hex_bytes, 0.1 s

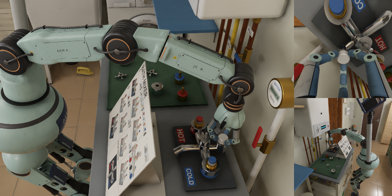R 261 729 615, -1 100 0, -41 -1 91, 30, tips 0 -21 146, 20 11 146, -21 13 147. Base. Camera 827, 0 66 75, 100 0 0

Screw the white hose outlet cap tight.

80880180381E80DAD9E668008137FC7EF7FA7FA8127F07F0800800800
